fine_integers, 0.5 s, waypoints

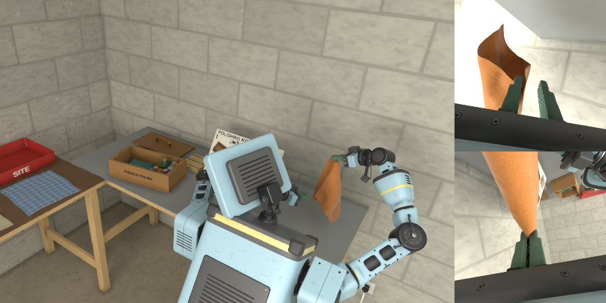R 587 -86 409, 25 87 -42, -96 27 0, 2. L 541 -7 203, 76 -57 -32, 60 80 1, 26. Base. Camera -804 -371 1137, 76 44 -48, 53 -85 6
58710,-8592,40899,-12741,16743,8070,192,54083,-722,20270,6144,18169,-4327,2563,0,0,0

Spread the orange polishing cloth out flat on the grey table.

58712,-8591,40903,-12734,16747,8066,0,54416,-1221,19968,6146,18168,-4327,2563,-14,-12,-6
